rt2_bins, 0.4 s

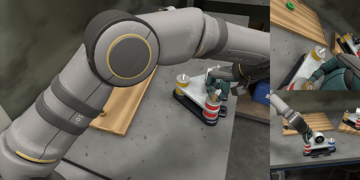R 481 -251 97, 0 0 -100, 61 79 0, 6, tips 11 26 105, 16 51 105, 5 38 59. Base. Camera 12 -246 516, 66 34 -67, 41 -91 -6

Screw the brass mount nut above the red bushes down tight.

0 128 128 128 128 128 128 217 127 114 131 126 142 131 128 128 128 128 128 128
